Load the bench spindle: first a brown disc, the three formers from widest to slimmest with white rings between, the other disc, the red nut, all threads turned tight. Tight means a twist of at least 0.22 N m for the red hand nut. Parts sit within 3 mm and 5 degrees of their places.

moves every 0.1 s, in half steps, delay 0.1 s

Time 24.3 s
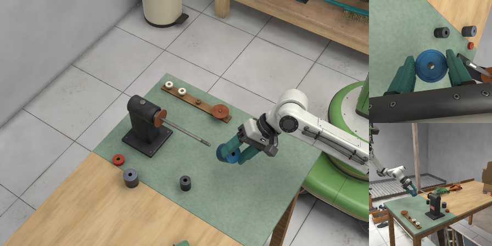C554 R527784427434574484427433488052e639751398

R498474469571462515500
R477478492568472514500
R461486515563484511500
R460494526553498510500e481522522
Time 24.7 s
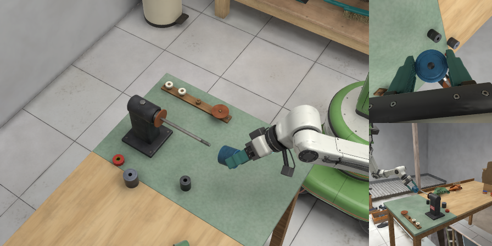C554 R527779422428570502445445438052e649755405

R469498523538506510500
R483498513521506507500
hold
hold
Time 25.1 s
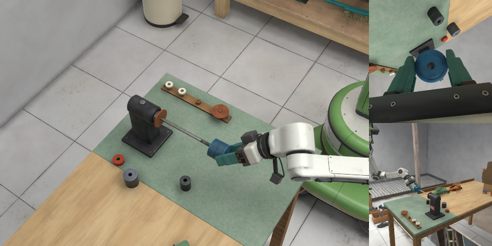C554 R521778426425562522447462424052e646758408

hold
R501500502
R499500502
R495500505
R491500507
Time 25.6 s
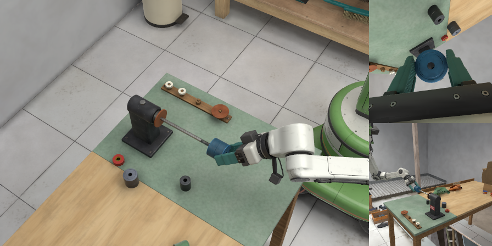C554 R520778426425562522447462424052e646758408

R491498507
R493498506
hold
R499500502
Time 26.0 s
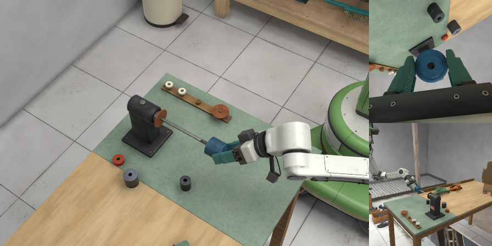C554 R519778428425562522447462424052e644759409

hold
hold
R497500503
R491498507
R482498511
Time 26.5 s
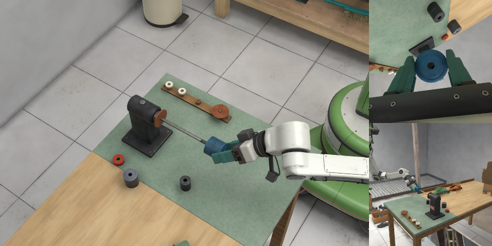C554 R518778428425562522447462424052e643759409

R475500515
R469500521
R462498527
R448498537
